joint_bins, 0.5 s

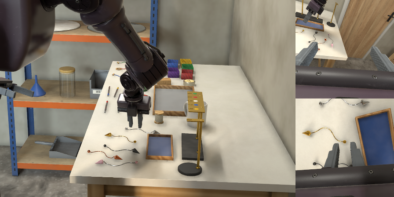R joints 34 24 -40 56 -37 -42 -115, 627 -226 82, 38 2 -93, 2 -100 -1, 22. L joints 56 48 -101 68 -14 68 -129, 461 129 215, -13 -98 -17, -96 8 28, 110. Torso joints 929. Camera -949 -570 750, 93 18 -33, 20 -98 3

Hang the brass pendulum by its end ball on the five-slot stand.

141 113 122 92 138 138 117 52 128 128 128 128 128 128 128 255 128
